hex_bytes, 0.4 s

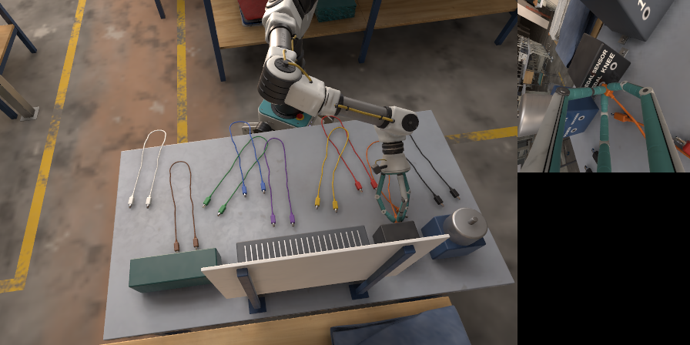R 370 977 370, 10 61 -79, -8 79 60, 6, tips 0 -1 196, 11 8 199, -10 8 199. Base. Camera 1039, -5 87 49, 100 6 0

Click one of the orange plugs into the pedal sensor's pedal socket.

7DB7EB819800800800CAC8007F48038118148057FC80E804800800800
